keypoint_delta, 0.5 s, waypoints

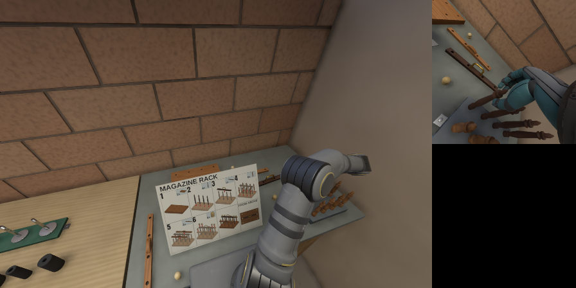R 433 537 452, -1 100 5, -28 -5 96, 24, tips 13 21 104, 20 58 105, 5 58 105. Base. Camera 719, 0 61 79, 100 0 0

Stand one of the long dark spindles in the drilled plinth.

R499509500498499510503500490t500508499i499495499m500495499
